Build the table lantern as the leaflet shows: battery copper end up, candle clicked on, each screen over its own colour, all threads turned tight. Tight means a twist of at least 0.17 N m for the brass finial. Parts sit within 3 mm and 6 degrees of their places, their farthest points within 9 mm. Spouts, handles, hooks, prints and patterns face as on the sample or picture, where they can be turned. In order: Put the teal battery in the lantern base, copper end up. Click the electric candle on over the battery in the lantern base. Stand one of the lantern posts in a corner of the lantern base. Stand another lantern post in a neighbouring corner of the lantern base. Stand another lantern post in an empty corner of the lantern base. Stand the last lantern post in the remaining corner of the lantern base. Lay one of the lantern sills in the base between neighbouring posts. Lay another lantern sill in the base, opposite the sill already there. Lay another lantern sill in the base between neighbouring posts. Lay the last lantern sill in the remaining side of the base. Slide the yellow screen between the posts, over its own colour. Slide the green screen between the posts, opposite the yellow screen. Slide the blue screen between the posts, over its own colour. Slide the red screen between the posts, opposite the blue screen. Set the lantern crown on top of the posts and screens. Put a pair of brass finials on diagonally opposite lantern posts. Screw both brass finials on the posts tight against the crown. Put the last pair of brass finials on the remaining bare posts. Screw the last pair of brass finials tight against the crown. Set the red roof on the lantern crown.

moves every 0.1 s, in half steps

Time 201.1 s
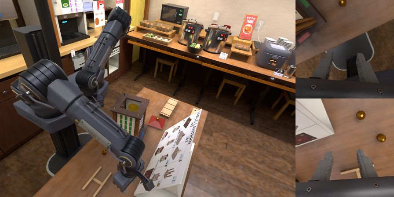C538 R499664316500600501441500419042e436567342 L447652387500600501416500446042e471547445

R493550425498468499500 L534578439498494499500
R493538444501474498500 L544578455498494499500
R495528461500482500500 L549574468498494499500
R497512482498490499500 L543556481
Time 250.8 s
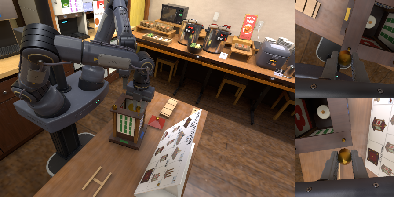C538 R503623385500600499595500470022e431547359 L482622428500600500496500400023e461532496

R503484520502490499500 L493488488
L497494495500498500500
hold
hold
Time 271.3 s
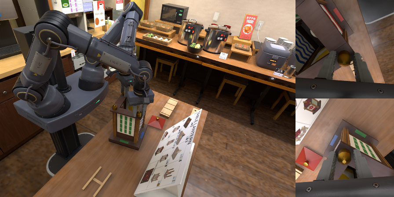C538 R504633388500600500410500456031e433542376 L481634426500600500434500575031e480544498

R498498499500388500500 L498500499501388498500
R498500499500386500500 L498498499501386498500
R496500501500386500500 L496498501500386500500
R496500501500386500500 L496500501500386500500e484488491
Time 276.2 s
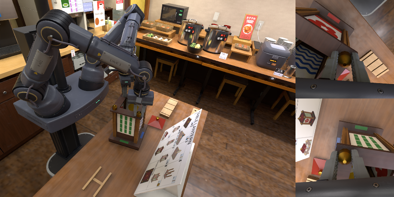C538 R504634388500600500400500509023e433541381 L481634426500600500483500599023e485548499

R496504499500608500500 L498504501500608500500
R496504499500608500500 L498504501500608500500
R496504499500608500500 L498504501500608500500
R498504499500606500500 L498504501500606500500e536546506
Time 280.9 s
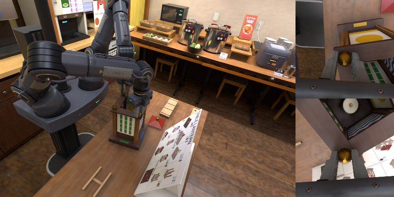C538 R503633387500600500575500566023e436556353 L481634426500600500584500445023e463532489

R498506499500604500500 L498506501500604500500
R498506501500608500500e499488516 L498506501499608502500
R498506499500610500500 L498506501499610502500
R498506499500610500500 L498506501500610500500
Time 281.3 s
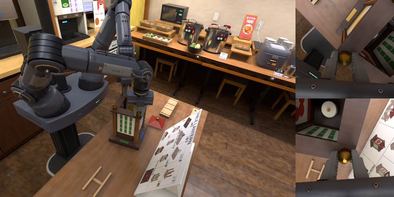C538 R503633387500600500600500495023e435552356 L481634426500600500521500402023e466534491

R498504501500612500500 L498506501500612500500
R498504501500610500500 L498506501500610500500
R498504499500608500500 L498506501500610500500
R498504499500610500500 L497506503500610500500e524516509
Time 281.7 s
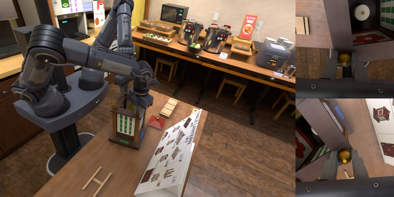C538 R503633388500600500566500425023e434548362 L481634426500600500444500417023e469536492

R498504499500612500500 L497506503500612500500
R498504499500610500500 L497506503500610500500
R498504499500610500500 L497506503502610501500
R498504499500610500500 L497506503502610501500
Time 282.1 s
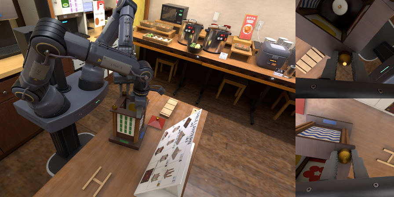C538 R504634388500600500492500400023e434545368 L481634426500600500402500482023e473538495

R498504499500610500500 L497506503502610501500e530522511
R498504499500610500500 L497506503500610500500
R498504499500610500500 L499506504500610500500
R498504499500610500500 L499506504500610500500
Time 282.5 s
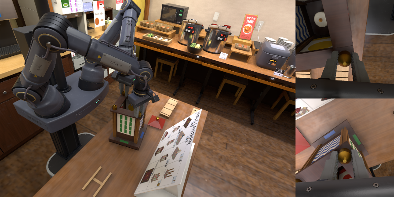C538 R504634388500600500424500435023e433543374 L481634426500600500418500557023e478542497

R498504499500610500500 L499506502502610501500e535528510
R498504499500612500500 L499506502500612500500
R498504499500612500500e501496525 L499506502500612500500
R496504499500614500500 L498504501500612500500
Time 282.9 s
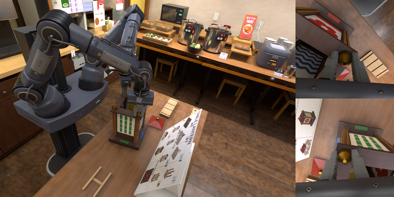C538 R504634388500600500400500508023e433542380 L481634426499600500482500598023e484548499

R496502499500612500500 L498504501501612498500e537538509
R496502501500606500500 L498502501500606500500
R498502501500568500500 L498502501500568500500
hold
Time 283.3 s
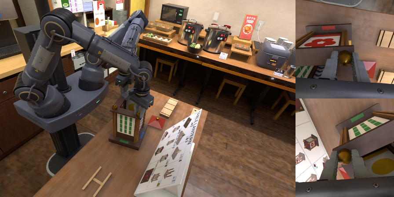C538 R504634388500600500422500562023e433541386 L481634426500600500540500592024e490554500

hold
hold
R496500499500502500513 L498500501500502500513
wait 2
R496498499
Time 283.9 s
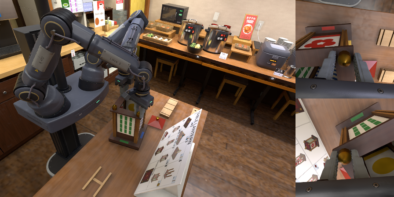C538 R504634388500600500422500563027e433541386 L481634426500600500541500591036e490554501

L498498499
R498494501 L498494499
R498480501 L498478499
R498462499 L498462499
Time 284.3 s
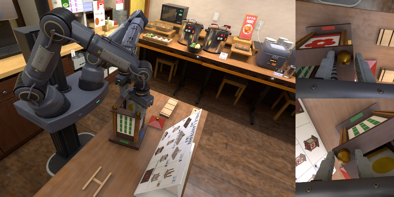C538 R504632388500600500423500563036e432540386 L482632426500600500541500591036e489554501

R495454494 L501448504500498500500
R489458488 L509444511500496500506
R476462466 L527452529500494500500
R465470442 L545468544500490500500e477496543
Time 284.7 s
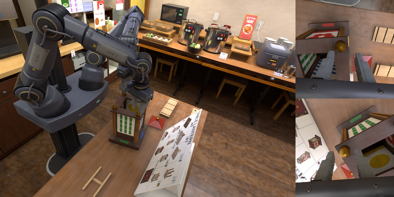C538 R501623384500600500423500563036e427538384 L485622429500600500539500592036e484550506

R452478420 L558494544500490500500e489506538
R447482410 L563518535500490500500e503516524
R443486402 L572542523501488498500e524528511
R444490407 L577558514501488498500
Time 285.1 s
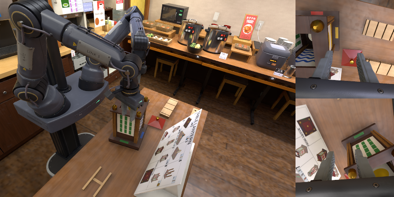C538 R491619366500600500423500563036e418534376 L498624436500600500531500595042e484553512

R444492407 L583570507500488500500
R449494417 L580574502500486500500
R459496434 L580578498501486498500
R473496457 L576576497501488498500
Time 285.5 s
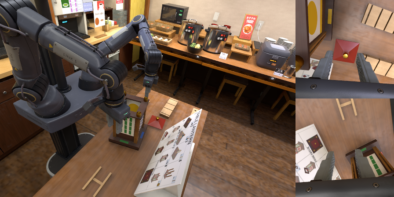C538 R481618349500600500423500563036e410532370 L516640437499600500522500598042e494563510

R485498479 L576578495501488498500
R493498494 L575578493501486498500e545566475
L572576490501486498500
L565568492499488498500
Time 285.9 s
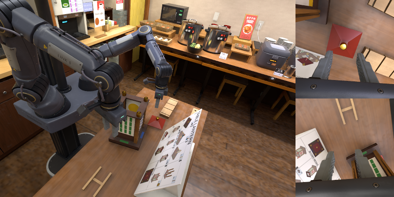C538 R479618346500600500423500563036e409533369 L532657436499600501512500599042e503576505

L550554494499492498500
L533536495501494498500
L516516494
L505504497
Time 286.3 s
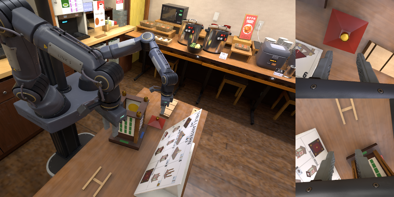C538 R479618346500600500423500563036e409532369 L540666435500600501508499600042e507582501

L498500499498500499500
L498498501
hold
L498500501
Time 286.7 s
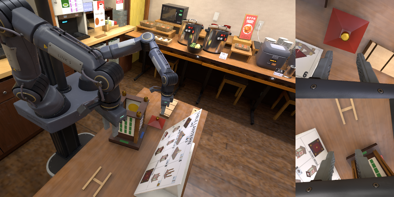C538 R479618346500600500423500563036e409532369 L541666435500600500508500600042e507583501

L492512500
L484526499
L479540502
L479544502
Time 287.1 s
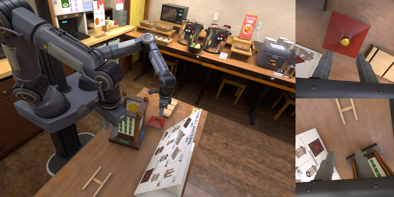C538 R479618346500600500423500563036e409532369 L538671435500600500508500600042e507584501

L483540501e508526500
L487534501
L494530500
L498528501
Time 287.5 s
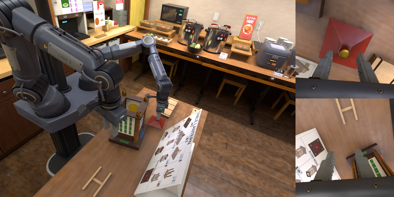C538 R479618346500600500423500563036e409532369 L536679435500600500508500600042e509589501

L498528499
L498524499500500500475
L498514499
hold
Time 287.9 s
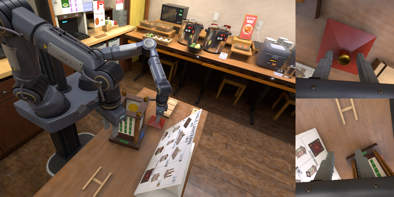C538 R479618346500600500423500563036e409532369 L536684435500600500508500600042e510591500

hold
hold
hold
L498478501
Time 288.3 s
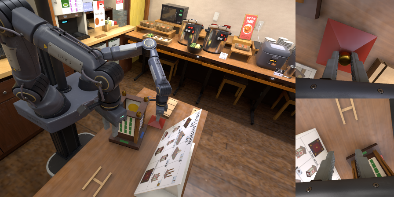C538 R479618346500600500423500563036e409532369 L536684435500600500508500600021e510591500

L498456501500500500495
L498428499501498498500e489466509
L496406499
L496388501500498500500
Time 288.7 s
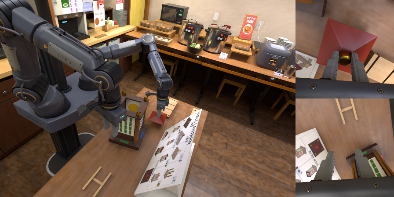C538 R479618346500600500423500563036e409532369 L536671435501600500507500600021e507584502

L492386500
L489386501500498500500
L487384501e473448507
L483386501500498500500e473454507
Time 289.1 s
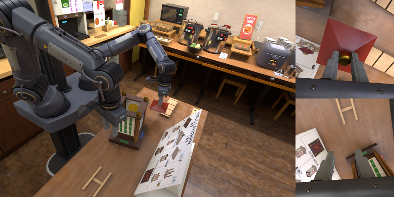C538 R479618346500600500423500563036e409532369 L534647435501600500505500600021e501571504

L479388502
L470390504500498500500
L462396503500496500500
L447410497
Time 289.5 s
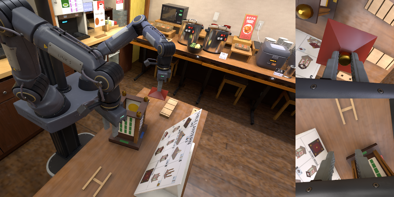C538 R479618346500600500423500563036e409532369 L528624436501600500504500600021e493559506

L432422484
L421446463501498502500e482474482
L417466443e497486468
R498500499 L417484428500498500500e507492454
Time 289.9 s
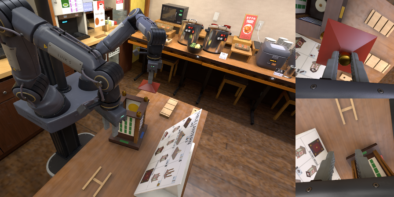C538 R479618346500600500423500563036e409532369 L512611429500600500502500600021e488552503

L420496423500498500500
L425506420500498500500
L436510425
L450510442500498500500
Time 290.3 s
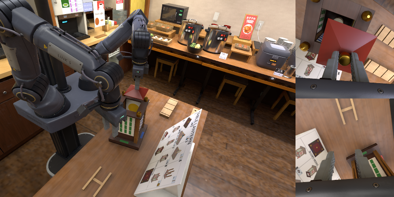C538 R479618346500600500423500563036e409532369 L497612412500600501501499600021e490552490

L466506461
L483504480
hold
L499498502
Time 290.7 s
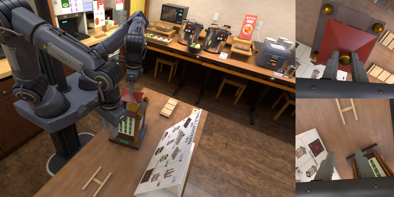C538 R479618346500600500423500563036e409532369 L492614406500600501500499600021e491552484

hold
hold
L498498501
L498506501
L498520501498498499500
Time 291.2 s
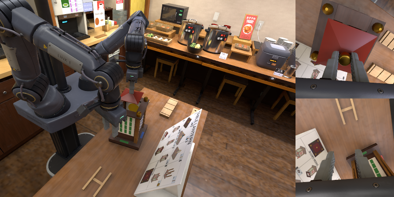C538 R479618346500600500423500563036e409532369 L492614407500600501500499600021e491552485

L499528502
L499528502
L498526501
L498526501e513516498
